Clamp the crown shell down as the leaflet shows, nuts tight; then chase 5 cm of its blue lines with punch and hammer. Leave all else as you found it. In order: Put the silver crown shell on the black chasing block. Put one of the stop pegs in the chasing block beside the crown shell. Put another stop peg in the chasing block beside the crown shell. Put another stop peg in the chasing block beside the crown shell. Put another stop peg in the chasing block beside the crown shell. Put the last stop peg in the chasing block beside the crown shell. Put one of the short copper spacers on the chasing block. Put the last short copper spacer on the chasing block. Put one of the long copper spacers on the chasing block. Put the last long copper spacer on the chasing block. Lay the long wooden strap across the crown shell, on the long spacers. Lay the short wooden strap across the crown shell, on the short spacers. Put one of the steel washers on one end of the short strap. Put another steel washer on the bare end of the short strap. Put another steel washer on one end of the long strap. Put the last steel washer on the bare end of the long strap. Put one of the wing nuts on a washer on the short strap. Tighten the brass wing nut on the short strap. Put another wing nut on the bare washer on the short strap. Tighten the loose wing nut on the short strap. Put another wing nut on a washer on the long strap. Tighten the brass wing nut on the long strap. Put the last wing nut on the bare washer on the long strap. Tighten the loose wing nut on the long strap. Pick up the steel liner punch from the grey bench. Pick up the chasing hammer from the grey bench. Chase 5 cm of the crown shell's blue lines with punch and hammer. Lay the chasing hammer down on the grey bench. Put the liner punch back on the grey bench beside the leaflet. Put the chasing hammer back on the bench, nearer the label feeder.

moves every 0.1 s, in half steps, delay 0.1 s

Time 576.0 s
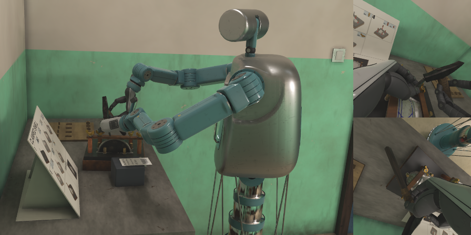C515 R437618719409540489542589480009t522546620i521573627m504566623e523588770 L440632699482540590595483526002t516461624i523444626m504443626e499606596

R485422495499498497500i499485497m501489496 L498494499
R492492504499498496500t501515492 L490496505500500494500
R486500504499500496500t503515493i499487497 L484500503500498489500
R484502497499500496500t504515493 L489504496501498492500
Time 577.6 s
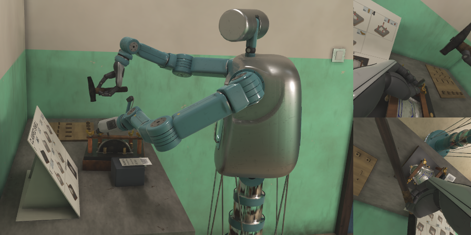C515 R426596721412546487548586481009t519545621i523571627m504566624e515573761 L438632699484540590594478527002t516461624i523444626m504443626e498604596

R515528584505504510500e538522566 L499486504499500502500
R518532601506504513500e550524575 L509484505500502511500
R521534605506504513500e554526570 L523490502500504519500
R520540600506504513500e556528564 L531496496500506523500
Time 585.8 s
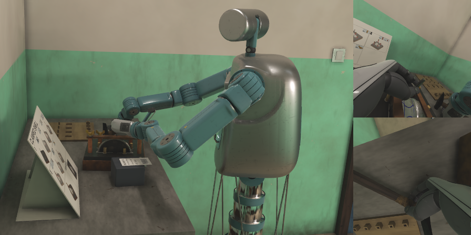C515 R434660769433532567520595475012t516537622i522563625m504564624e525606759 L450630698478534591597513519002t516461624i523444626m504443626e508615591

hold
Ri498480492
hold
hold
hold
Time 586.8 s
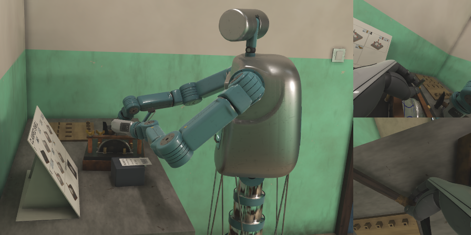C515 R434657769432532566520595475012t516537622i521563625m504563624e525605760 L450630698478534591597513519002t516461624i523444626m504443626e508615591

R504410495492488506500
R506400489492486506500
R508398482492488506500
R509396474492488504500
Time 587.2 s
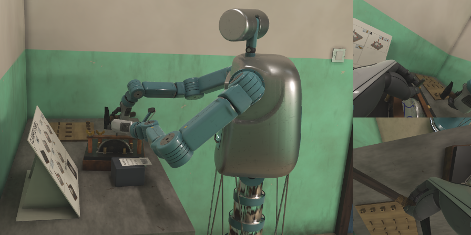C515 R435638767426533558519594471011t516537622i521563625m504563624e528601770 L450630698478534591597513519002t516461624i523444626m504443626e508615591

R512398466492488504500
R515402458492488506500
R519408452492488506500
R522412444492488504500
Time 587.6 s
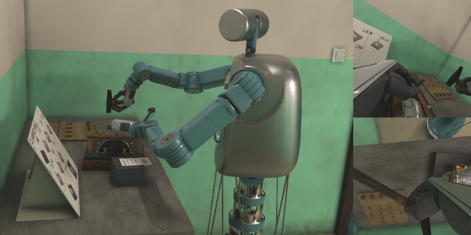C515 R438618759420534549519593467011t517537623i521563625m504563624e529595775 L450630698478534591597513519002t516461624i523444626m504443626e508615591

R522418438492488504500
R525426428492488504500
R528436421492488506500
R530448413490486505500
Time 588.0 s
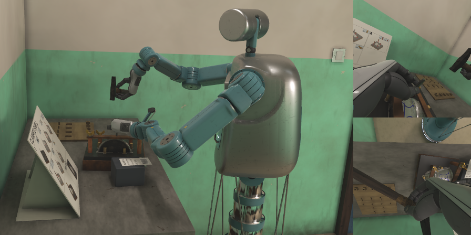C515 R443601745415534540520591464011t517537623i521563625m504563624e526590774 L450630698478534591597513519002t516461624i523444626m504443626e508615591

R531460411490486505500
R532476409490486505500
R530486415492488506500
R526494433494490504500
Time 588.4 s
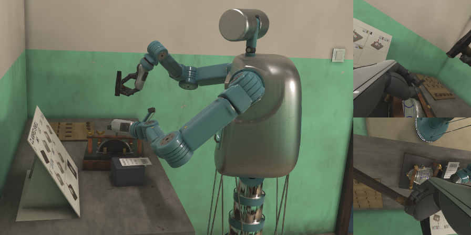C515 R450594726410533528520589460011t517537623i521563625m504563624e523588769 L450630698478534591597513519002t516461624i523444626m504443626e508615591

R518498453495494502500
R509500475
R503498492498498499500
R500498500
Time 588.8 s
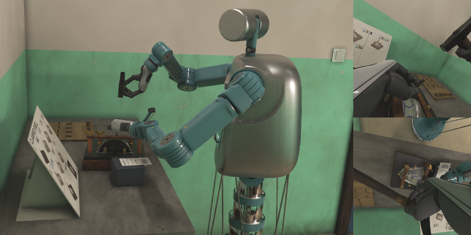C515 R453594717408532524520589458011t517537623i521563625m504563624e521590765 L450630698478534591597513519002t516461624i523444626m504443626e508615591

hold
hold
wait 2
R499500502
hold
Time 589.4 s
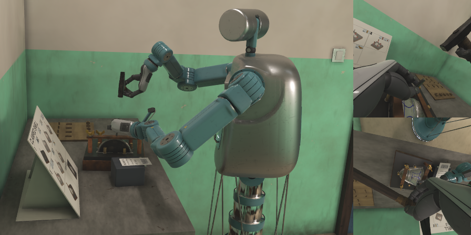C515 R453593718408532524520589458011t517537623i521563625m504563624e521590766 L450630698478534591597513519002t516461624i523444626m504443626e508615591

R500500500
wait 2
R500502500501500503500
R500504500502500505500
hold
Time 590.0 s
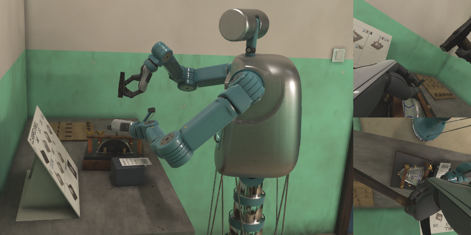C515 R453594718408532524520589459011t517537623i521563625m504563624e521590766 L450630698478534591597513519002t516461624i523444626m504443626e508615591

R500522500
R494640494
R493722489
R501554496
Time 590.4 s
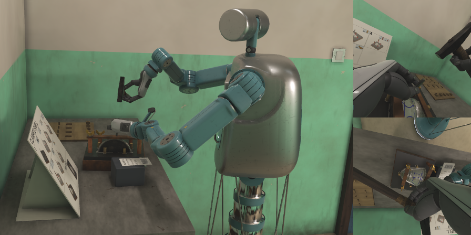C515 R452606717408530524518589459011t517536623i521563625m504562624e524596767 L450630698478534591597513519002t516461624i523444626m504443626e508615591

R509332505500498500500
R507310505t494522489i500478491 L501496498
R506420500t495522489m500492496 L501492503501500498500
R493486502501500498500t495523489 L492494504501498492500
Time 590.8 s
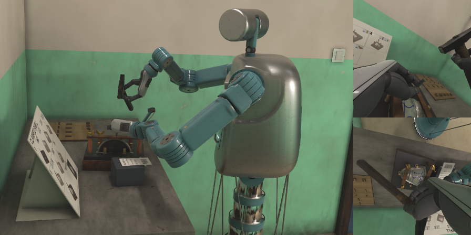C515 R453596717407529524518590460010t520537622i520564625m504561623e522591767 L450630698478534591597513519002t516461624i523444626m504443626e508615591

R487494502501498496500m501491496 L483496500501496485500
R486496497500498494500t501524489i499481492 L487500495
R486494497499498496500t505523490 L498504495
R485494499499498496500 L501506496
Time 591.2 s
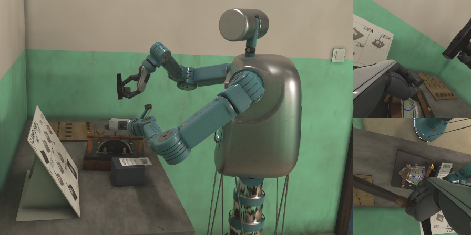C515 R451594718408532523521589460011t512537622i520562624m504564624e520588765 L448630698478535591598506521002t516461624i523444626m504443626e506613591

R486496497499498496500 L500502500
R491498497
R496498499501500498500
hold
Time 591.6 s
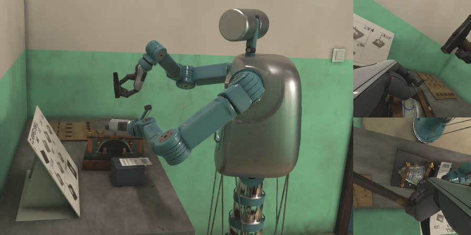C515 R448594717409535522524588460011t514536622i519562624m504563624e519587764 L448630698478535591598507521002t516461624i523444626m504443626e506613591

hold
hold
R502502501497504508500
R502506501495508513500
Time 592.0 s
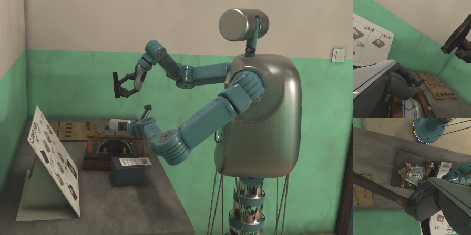C515 R448594717409535523524589460011t514536622i519562624m504563624e519587764 L448630697478535591598507521002t516461624i523444626m504443626e506613591

R502508501495508515500
R503508499495508515500
hold
R503524499
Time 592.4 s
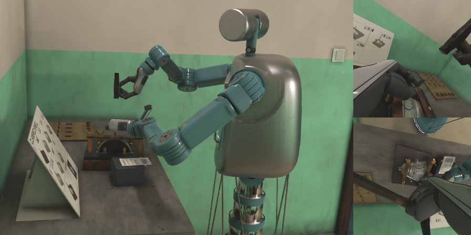C515 R448595717407526527512589456011t514536622i519562624m504563624e521590765 L448630698478535591598507521002t516461624i523444626m504443626e506613591

R504638495499500502500
R508722490e564616505
R505554498
R499334504t504525489i501483493m500494497
